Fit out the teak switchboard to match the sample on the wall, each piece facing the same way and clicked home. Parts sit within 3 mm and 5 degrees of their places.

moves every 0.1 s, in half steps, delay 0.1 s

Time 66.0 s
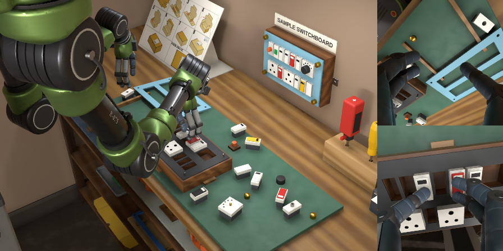C535 R487726562505600493553492416030t500477645i512524646m488524646e459672472 L440707613500600499524501597056t500537646i512464647m488464647e387682532

R516486493497508498500t500491503
R540486496499520497500t500492502
R576488497504538498500t500494501
R613492495507558500500t500502499
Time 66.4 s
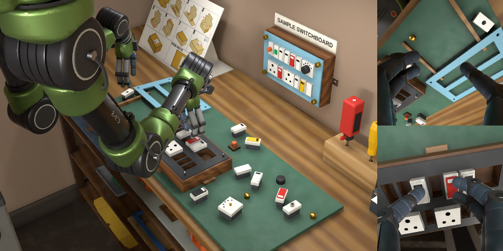C535 R493724562505600492545491411039t500468647i512525646m488525646e461672472 L441707613500600499524501597056t500537646i512464647m488464647e387682532

R641496494510572499500t500505498
R657498494512580500500
R662502495512582500500
R657506494511580502500
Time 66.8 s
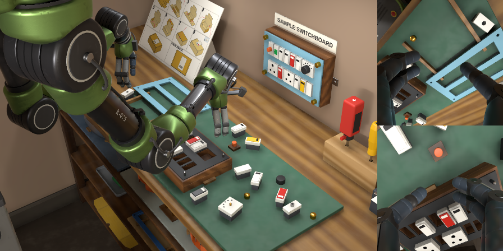C535 R517724561501600496504496400035t500473645i512525646m488525646e469669474 L441707613500600499524501597056t500537646i512464647m488464647e387682532

R633514496509568501500t500501500
R593522497507548500500
R551522496503528499500
R521516496
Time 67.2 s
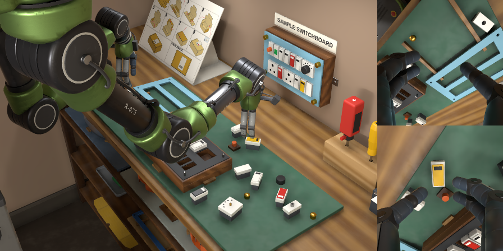C535 R534727561499600499474499403034t500474645i512525646m488525646e476665476 L441707613500600499524501597056t500537646i512464647m488464647e387682532

R507506497501504498500
hold
hold
hold
